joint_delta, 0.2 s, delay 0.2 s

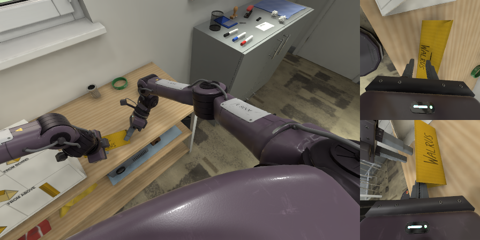R joints 66 1 -88 32 -68 40 42, 505 83 29, -35 71 -60, 86 0 -51, 1. L joints 91 45 -117 112 -56 -27 62, 476 178 53, 34 0 -94, 94 1 34, 30. Torso joints 710. Base. Camera 123 -26 649, 51 -21 -83, -38 -93 0

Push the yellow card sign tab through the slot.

R506495490493496505497511 L551537502576451511544500 B500500500
